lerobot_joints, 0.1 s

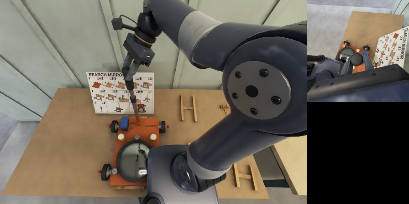R joints -21 12 82 35 92 81, 347 249 496, -29 50 -82, 87 49 -1, 31. Torso joints 575. Base. Head 0 57. Camera 10 153 828, 54 0 -84, 0 -100 0
{"j1.pos": -21.4, "j2.pos": 11.6, "j3.pos": 82.5, "j4.pos": 34.6, "j5.pos": 91.6, "j6.pos": 81.0, "grip.pos": 28, "t1.pos": 574.7, "forward.pos": 0.0, "left.pos": 0.0, "turn_left.pos": 0.0, "pan.pos": 0.0, "tilt.pos": 57.0}

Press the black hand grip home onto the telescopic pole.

{"j1.pos": -21.4, "j2.pos": 12.1, "j3.pos": 85.4, "j4.pos": 34.7, "j5.pos": 88.6, "j6.pos": 78.9, "grip.pos": 14, "t1.pos": 574.7, "forward.pos": 0.1, "left.pos": 0.0, "turn_left.pos": 0.0, "pan.pos": -0.1, "tilt.pos": 57.0}
